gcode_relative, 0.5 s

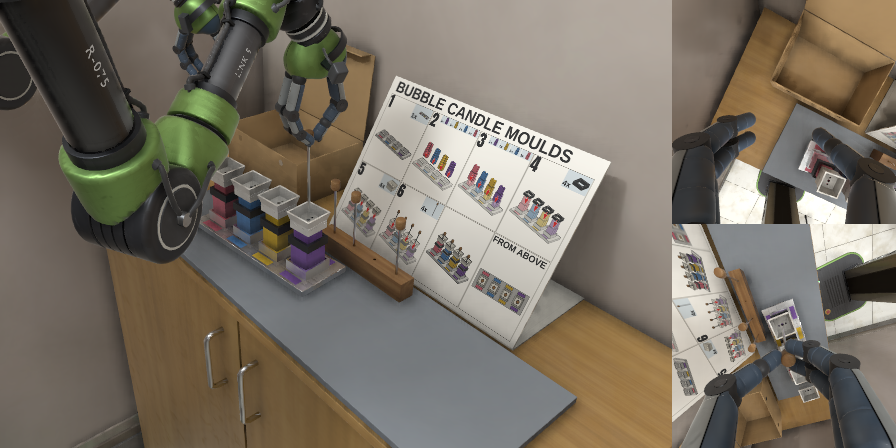R 524 -121 267, -5 2 -100, -94 33 5, 3, tips 0 -10 144, 12 9 146, -12 11 146. L 640 234 241, 26 5 -97, 22 -98 0, 62, tips 0 40 145, 12 -39 147, -12 -39 146. Base. Camera -136 -716 678, 65 54 -54, 65 -76 3

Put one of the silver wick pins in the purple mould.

T1 G91 G1 X0.4 Y-0.7 Z-14.4 A0.1 B0.3 C0.0 S0.0
T1 M100 (thumb) 0.0 -0.8 1.1
T2 G91 G1 X0.0 Y0.0 Z0.0 A0.0 B0.0 C0.0 S62.1
